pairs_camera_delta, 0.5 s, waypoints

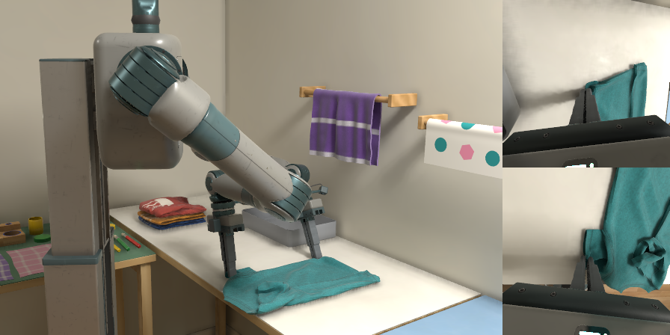R -59 298 1606, 11 99 3, 55 -4 -83, 6. L 203 272 1742, 23 96 -16, 51 -26 -82, 2. Base. Camera 631, 1 -98 -20

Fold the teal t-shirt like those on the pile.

R: position x=-2 y=-2 z=+5 rotation rx=+1.4 ry=+0.3 rz=+0.6 grip=-5 | L: position x=+1 y=+1 z=+2 rotation rx=+0.5 ry=+0.0 rz=+0.1 grip=+3 | base forward=+0 left=+0 turn_left=+0.0
